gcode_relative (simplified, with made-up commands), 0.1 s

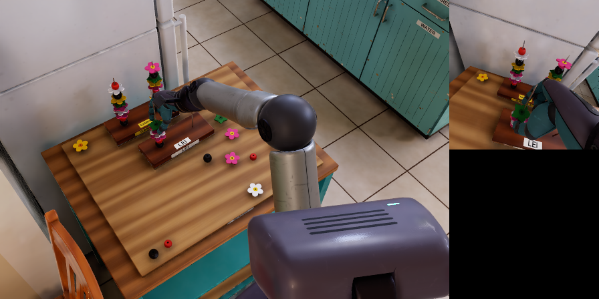R 666 6 151, 6 37 -93, 100 -9 3, 24, tips 15 19 125, 15 72 126, 7 45 64, -10 42 58, -21 41 52. Base. Camera -91 335 1141, 47 -35 -81, -58 -82 2

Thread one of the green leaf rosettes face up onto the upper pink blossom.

G91 G1 X0.3 Y-0.5 Z1.6 A0.0 B0.0 C0.0 S24.6
M100 (thumb) 0.0 -3.1 0.5
M100 (index) 0.0 3.0 0.5
